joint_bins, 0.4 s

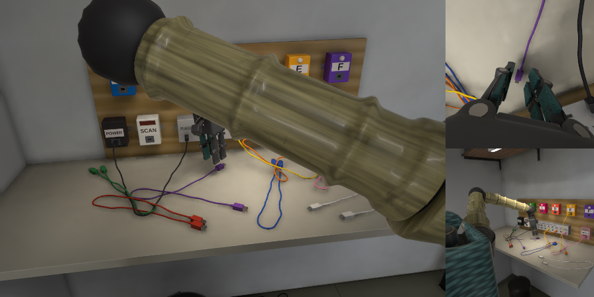R joints 112 14 -72 93 64 -60 34, 474 -854 67, -9 -11 -99, 76 -65 0, 30. Torso joints 610. Base. Camera 386 39 527, 6 -89 -44, -100 -6 -3

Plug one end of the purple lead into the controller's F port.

122 133 139 125 132 137 126 68 128 128 128 128
